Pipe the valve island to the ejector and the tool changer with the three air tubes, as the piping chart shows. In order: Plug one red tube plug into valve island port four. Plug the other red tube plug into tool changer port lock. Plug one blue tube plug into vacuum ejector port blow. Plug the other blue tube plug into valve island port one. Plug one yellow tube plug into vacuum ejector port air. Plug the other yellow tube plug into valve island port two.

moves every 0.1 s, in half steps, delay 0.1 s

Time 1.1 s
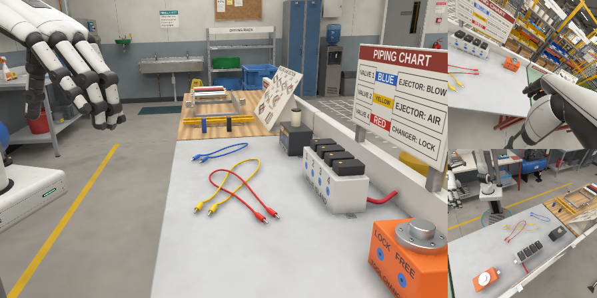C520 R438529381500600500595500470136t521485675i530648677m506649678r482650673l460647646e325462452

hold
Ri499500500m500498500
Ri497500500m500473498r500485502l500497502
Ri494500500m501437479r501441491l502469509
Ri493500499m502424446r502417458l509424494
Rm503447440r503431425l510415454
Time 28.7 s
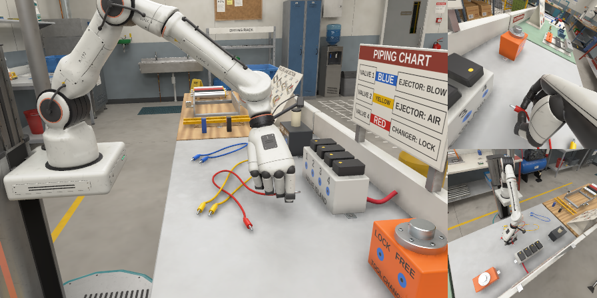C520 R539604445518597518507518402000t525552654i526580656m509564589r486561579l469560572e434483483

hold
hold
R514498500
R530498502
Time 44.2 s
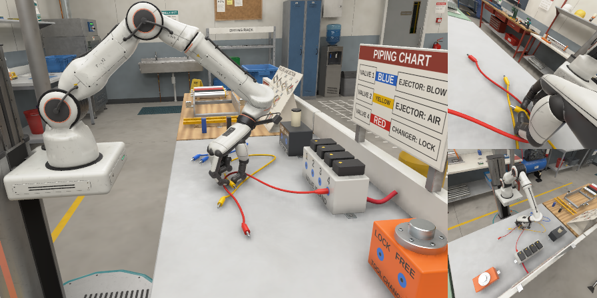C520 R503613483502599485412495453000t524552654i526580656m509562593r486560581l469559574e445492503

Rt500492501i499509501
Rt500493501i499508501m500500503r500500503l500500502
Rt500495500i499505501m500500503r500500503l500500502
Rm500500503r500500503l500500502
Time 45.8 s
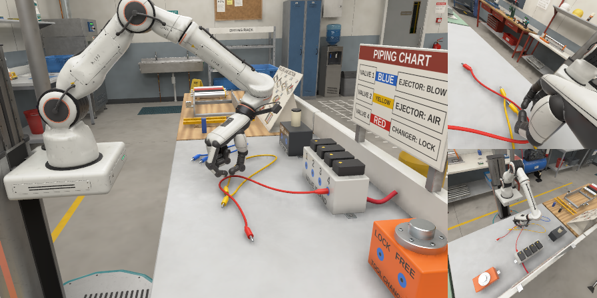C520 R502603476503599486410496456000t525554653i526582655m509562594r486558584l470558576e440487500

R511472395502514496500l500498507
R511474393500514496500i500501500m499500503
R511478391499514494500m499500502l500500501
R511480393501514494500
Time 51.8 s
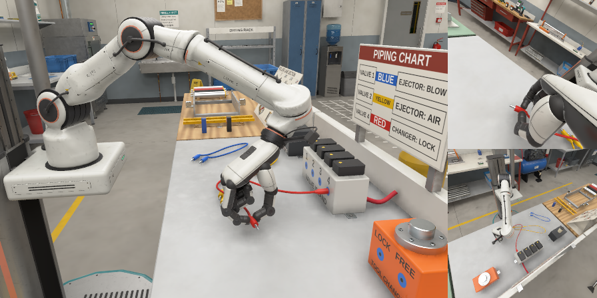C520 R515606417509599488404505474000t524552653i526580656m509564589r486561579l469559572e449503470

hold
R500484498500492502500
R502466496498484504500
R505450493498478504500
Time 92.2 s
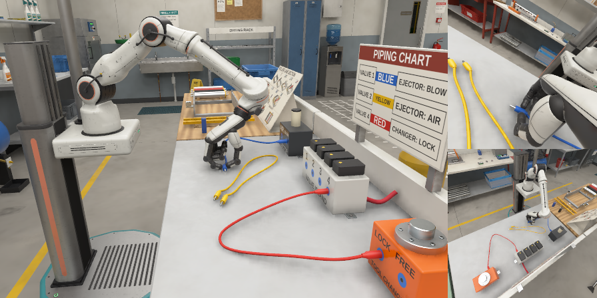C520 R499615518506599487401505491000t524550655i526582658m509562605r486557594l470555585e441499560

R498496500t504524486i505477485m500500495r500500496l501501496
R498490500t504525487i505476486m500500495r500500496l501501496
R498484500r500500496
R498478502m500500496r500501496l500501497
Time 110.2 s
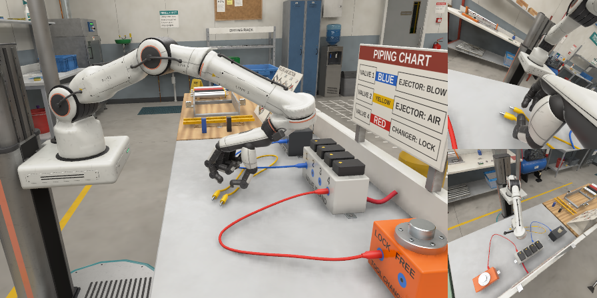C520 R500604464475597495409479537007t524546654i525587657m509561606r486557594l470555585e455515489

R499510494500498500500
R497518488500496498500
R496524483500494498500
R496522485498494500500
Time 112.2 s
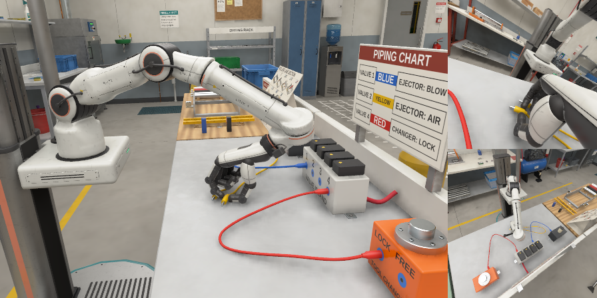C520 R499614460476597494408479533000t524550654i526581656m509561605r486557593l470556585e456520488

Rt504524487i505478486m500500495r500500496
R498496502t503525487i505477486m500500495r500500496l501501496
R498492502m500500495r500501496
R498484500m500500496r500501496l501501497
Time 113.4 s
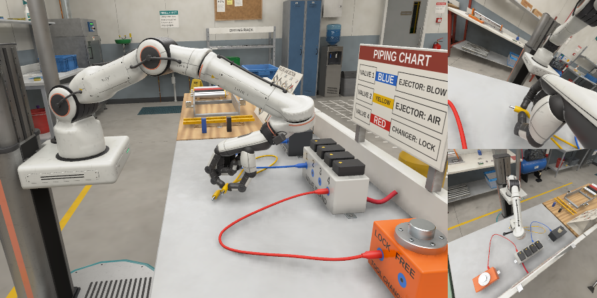C520 R499606460476597494408479533000t524552653i526580656m510564590r486560580l469559573e455516488

hold
R496498500500498500500
R486494500500492500500
R472490501498486498500
R458488501498478496500
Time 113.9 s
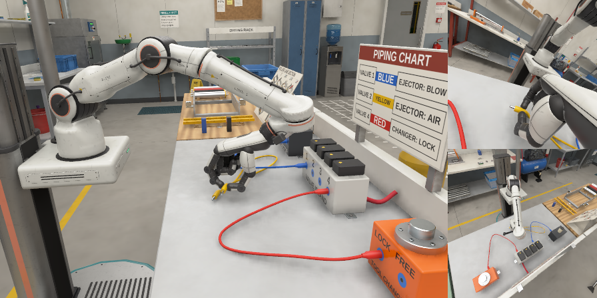C520 R498606460476597493407479531000t524552653i526580656m510564589r485561580l469559572e454514489

R445486502499472494500
R437486503497468494500
R429486504497466494500
R427488507499466494500
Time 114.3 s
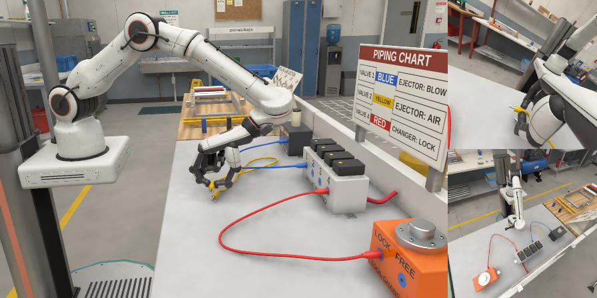C520 R488604460483598487402484512000t524552653i526580656m510564589r485561580l469559572e445497494

R424488509499464494500
R424488513501464494500
R423488519500464496500
R426488531500464496500
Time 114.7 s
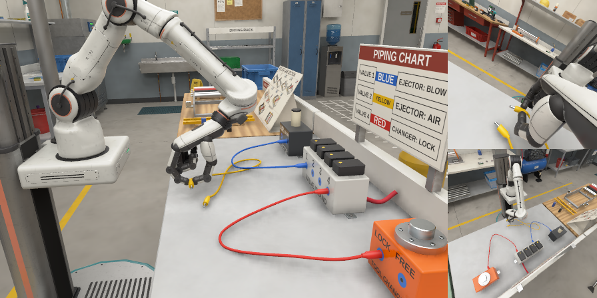C520 R473602461493598483402490485000t524552653i526580656m510564589r485561580l469559572e430480501

R434488545501464494500
R451488559501466494500
R469490571501466494500
R493492580502464496500
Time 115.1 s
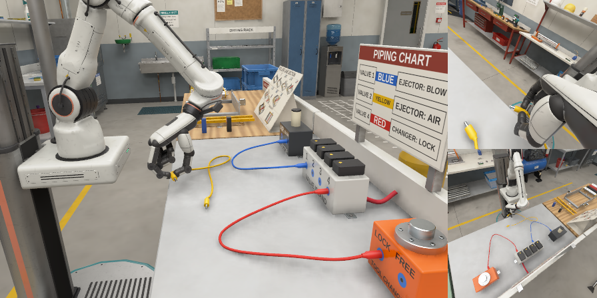C520 R460600470503598482409496459000t524552653i526580656m510564589r485561580l469559572e412469510

R510494584504464497500
R526496586507464495500
R536498585507464495500
R546498586507466495500
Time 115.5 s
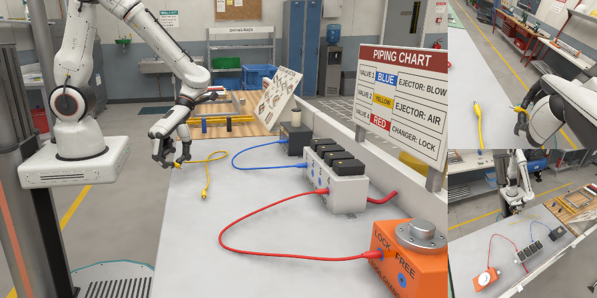C520 R462599488512598486423500436000t524552653i526580656m510564589r485561580l469559572e402465516

R554500585507466495500
R559500583509466495500
R563500582509466495500
R565500580509468495500
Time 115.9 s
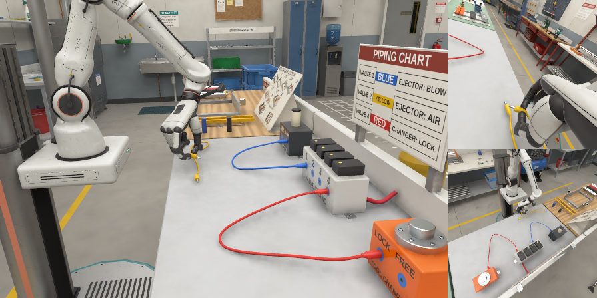C520 R473599507518598493442505419000t524552653i526580656m510564589r485561580l469559572e403466521

R567502578507470495500
R569502579506472497500
R569502577508474497500
R571502577508476497500
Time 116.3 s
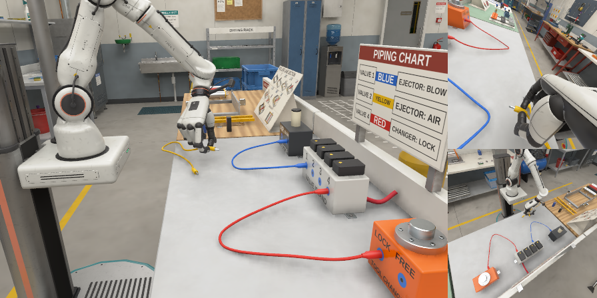C520 R487599526521598500461509408000t524552653i526580656m510564589r485561580l469559572e409468527

R574502575506476497500
R574504573506478497500
R576504573506480497500
R574506571506484497500
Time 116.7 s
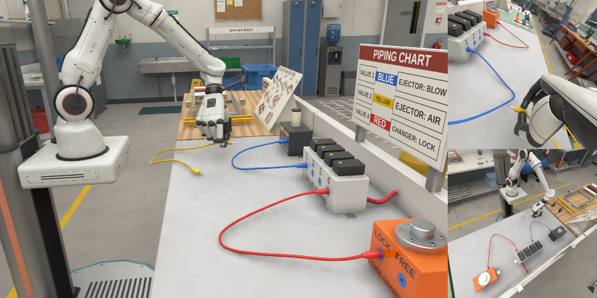C520 R502600543521597508478513403000t524552653i526580656m510564589r485561580l469559572e417473534

R574508569504484497500
R569510563504486498500
R564512556504490498500t505525487i505477487r500501499
R555512545504492497500
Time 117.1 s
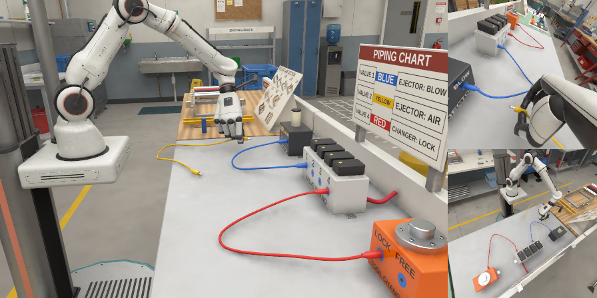C520 R517602559520597512489515402000t524552653i526580656m510564589r485561580l469559572e426481541

R546510536502494496500
R535504526502496498500
R526500517
R515498508502498498500
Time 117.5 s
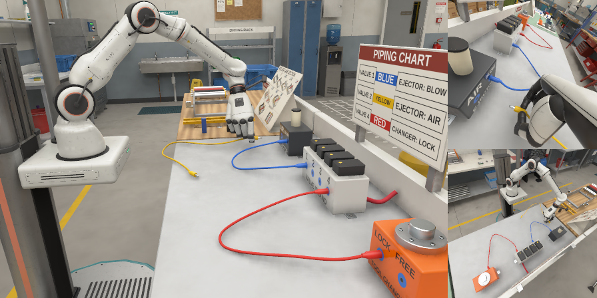C520 R527605568520597514493516402000t525552654i526580656m510564589r486561579l469559572e433489546

hold
hold
hold
hold
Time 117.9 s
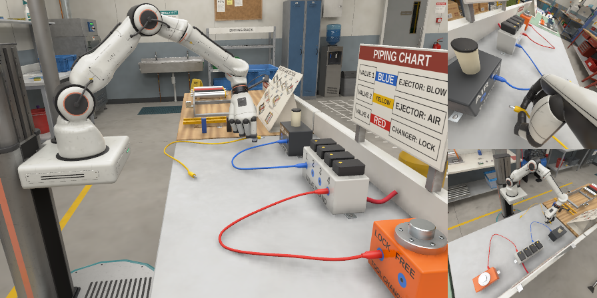C520 R529605569521597515494517402000t525552654i526580656m510564589r486561579l469559572e434490546

hold
R498498496
hold
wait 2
R520498498500496500500
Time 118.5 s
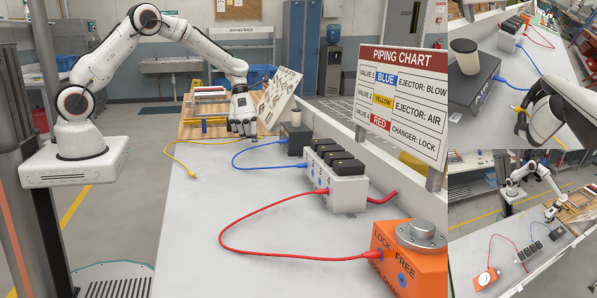C520 R529605569521597515494517402000t525552654i526580656m510564589r486561579l469559572e433490546

R542496501500492500500
R554498502502492500500
R552498502502494498500
R546496501
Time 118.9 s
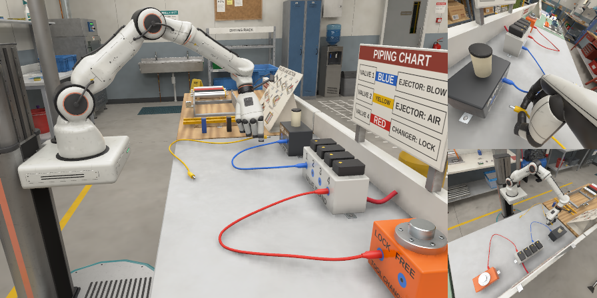C520 R537605569520597516498517401000t525552654i526580656m510564589r486561579l469559572e437494547

R536496502
R520498500
hold
hold
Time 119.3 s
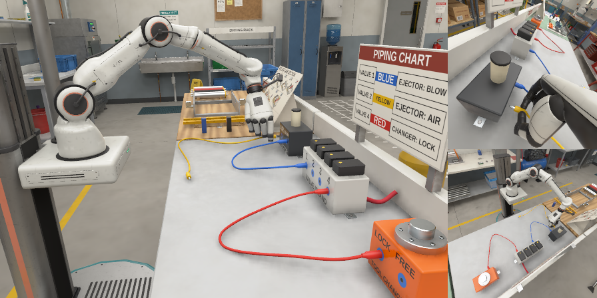C520 R545605570520597517500517401000t525552654i526580656m510564589r486561579l469559572e442499548

R498496498
hold
R502496498
R506496499
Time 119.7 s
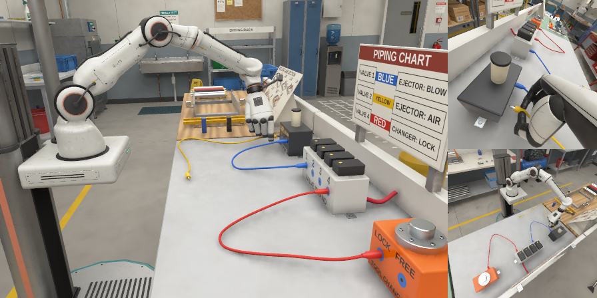C520 R545604570520596517500517402000t525552654i526580656m510564589r486561579l469559572e442499547

R508498499
R506500499
R506498499
R504498498
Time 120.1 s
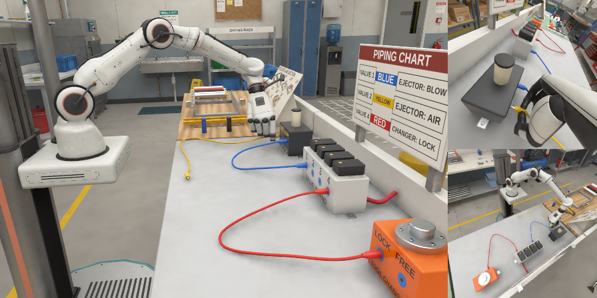C520 R547604570520596517500517402000t525552654i526580656m510564589r486561579l469559572e443501548

hold
hold
R506496499
R508496499
hold
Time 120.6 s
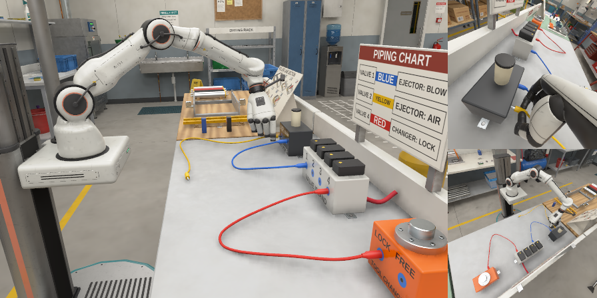C520 R547604570520596517499517402000t524552654i526580656m510564589r486561579l469559572e443501548

hold
R500498498500498498500
R494498497501498494500
R494498497499498492500
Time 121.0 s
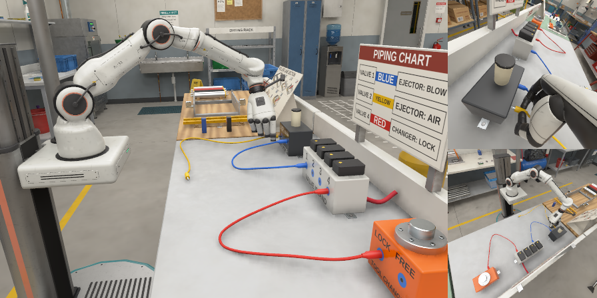C520 R547605570521596517500517402000t524552654i526580656m510564589r486561579l469559572e443501548

R494496497499498490500
R496496500
R500496500
R504498498
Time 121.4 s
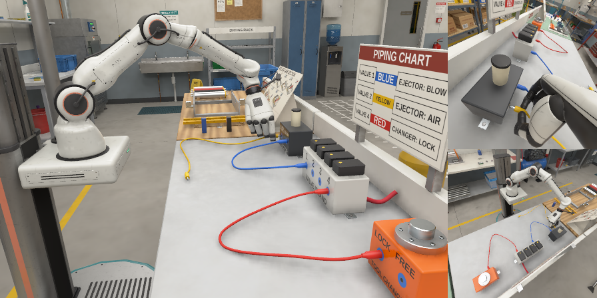C520 R547604570527595517502517402000t525552654i526580656m510564589r486561579l469559572e440498547

R504498497
R502498498
hold
hold
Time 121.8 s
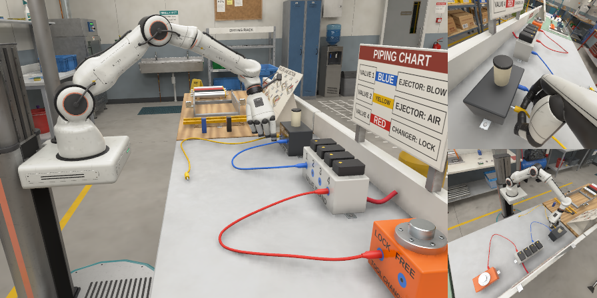C520 R548604570526595517502517401000t525552654i526580656m510564589r486561579l469559572e441499548

hold
R504496498
R510496501
R512496501
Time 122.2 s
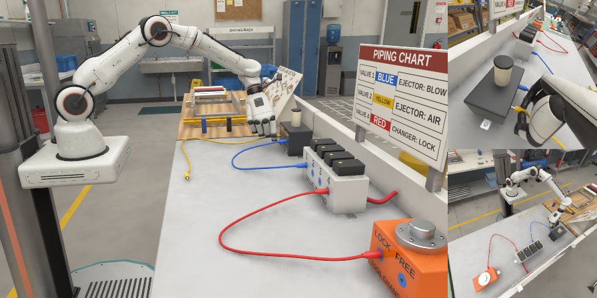C520 R548604570526595517502517402000t524552654i526580656m510564589r486561579l469559572e441499548

R516494502
R516494502
R516494504500498498500
R520494504
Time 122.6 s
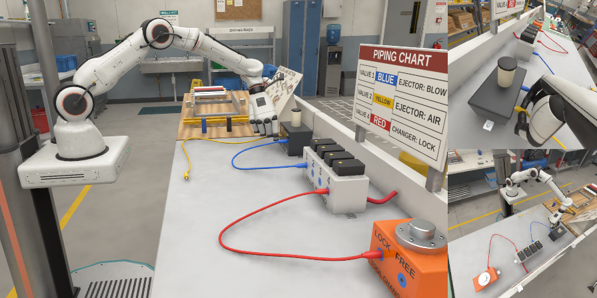C520 R550604571526595517501517401000t524553654i526580656m510564589r486561579l469559572e443501548

R522492505t504523487i505475484
R521492507
R519492506
R519492506
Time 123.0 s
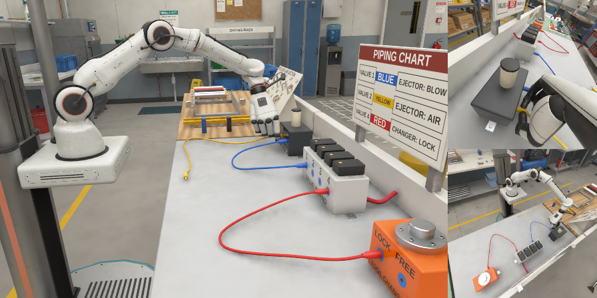C520 R552604571527595517501517402000t522553653i526581657m510564589r486561579l469559572e444502548

R519492508
R519492508
R517492506
R510496503
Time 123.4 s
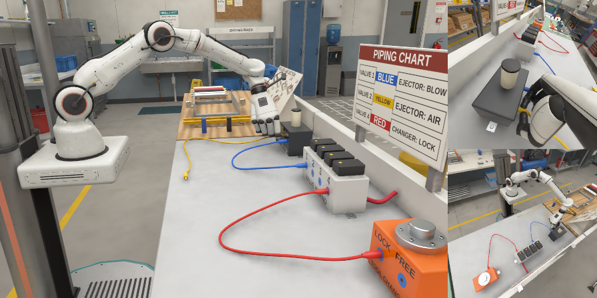C520 R552604571527595517500517402000t520554653i526581656m510564589r486561579l469559572e444503548

R502498498
R500498498
R502498500
hold
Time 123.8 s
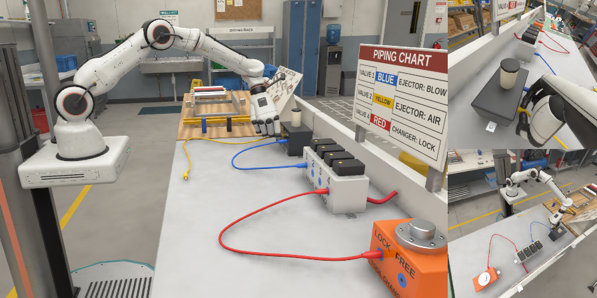C520 R552604571527595517502517402000t521553653i527580656m510564589r486561579l469559572e443502548

hold
R500498500
R496498500
hold
hold
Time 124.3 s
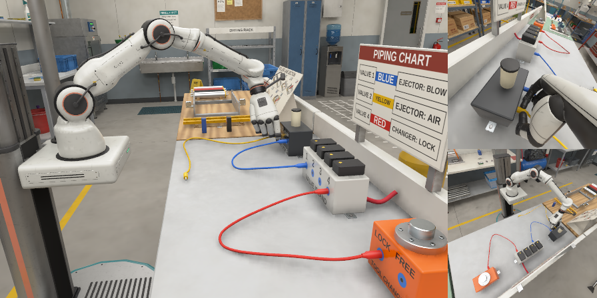C520 R552604571527595517502517402000t522553653i527580656m510564589r486561579l469559572e443501548

hold
R496498500
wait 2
Rt503512494i502487493
R498498500t499500500i500499500
Rt500499500i500501500
Rt500499500i499501500
Rt501498499i500501499
Rt501497499i500501499
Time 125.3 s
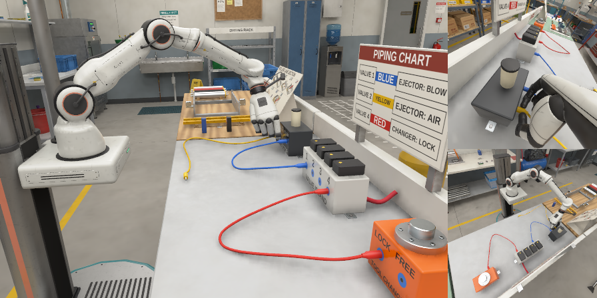C520 R552604571527595517502517402001t522551654i527583657m510564589r486561579l469559572e443501548

Rt501495500i499504499m500499506r500498505l501498504
R498494498t501497501i498504500m500499508
R494478497500502500500t501498501i498504500m499501510r500497509l501497508
R487460492500506500500t501500501i499501501m499500509r500499506l500499505
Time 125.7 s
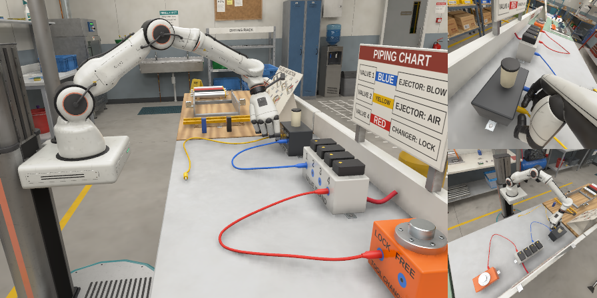C520 R551604571527595517502517401007t523547654i525587656m510563595r486559584l469557576e443501548

R468454480500514502500m500500503r500500505l500500504
R450460466498524504500t501500500m500500503r500500503l501500502
R433472454498532504500t501500500m500500503r500500503l501500502
R422484444498536504500r500500503l501500502
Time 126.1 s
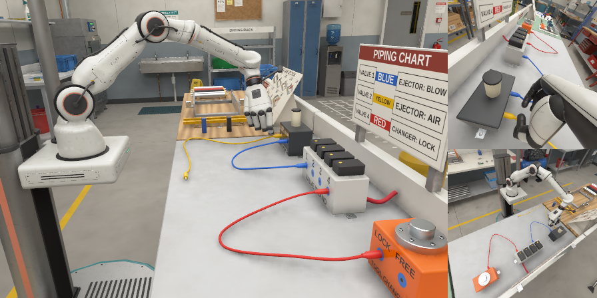C520 R544595566528595513489517402008t524546654i525588657m509563601r486558591l469556582e439495546

R419492440497536506500m500500502r500499502l500500502
R419496440497538506500m500500502r500499502
R419498440497538506500l501499501
R419500440497536508500
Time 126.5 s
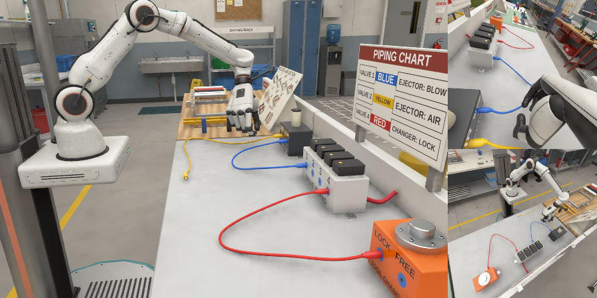C520 R527594553528596505463515408007t524546654i525588657m509562605r486557594l469556584e433487542

R419500438497538508500
R421500440497538508500
R417502440499538508500
R419502440499536508500
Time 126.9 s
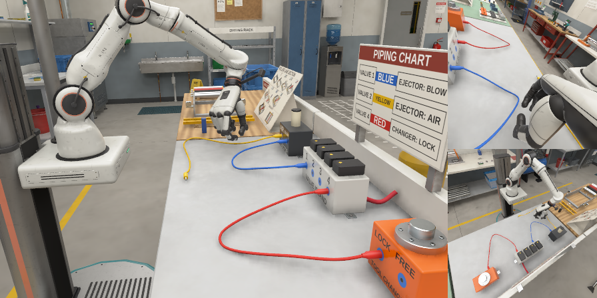C520 R510594540525597496439513422007t524546654i525588657m509562605r486557594l470555584e428481536

R419504438499538508500
R421506440499538506500
R421508440499538506500
R419506440501538508500
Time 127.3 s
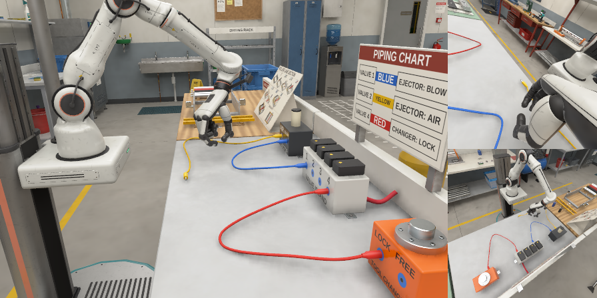C520 R493595527520598491420510441007t524546654i525588657m509562605r486557594l470555584e422475530

R419508438501536508500
R422510440501536506500
R430512447501534506500
R435512452501530506500
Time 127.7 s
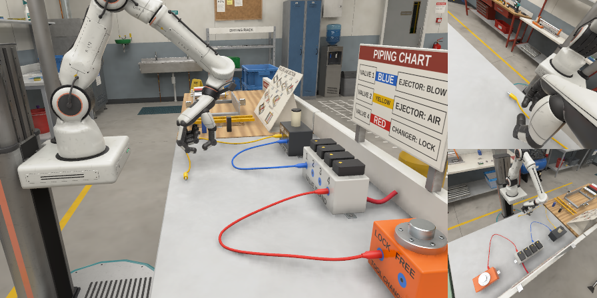C520 R476598515513598488407508465007t524546654i525588657m509562605r486557594l470555584e417471523

R448516462502524504500
R461520469502520504500
R476522481500516504500
R487522490500510502500
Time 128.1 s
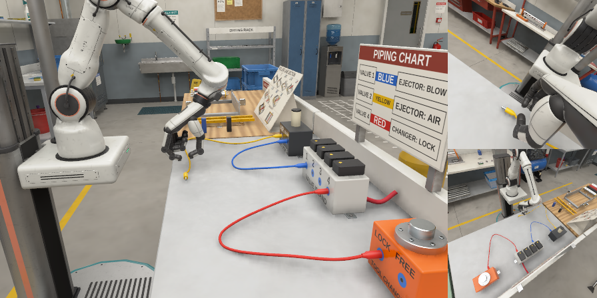C520 R466602507508599487402506481007t524546654i525588657m509562605r486557594l470555584e414470518

R494514497
R498504500
hold
hold
hold
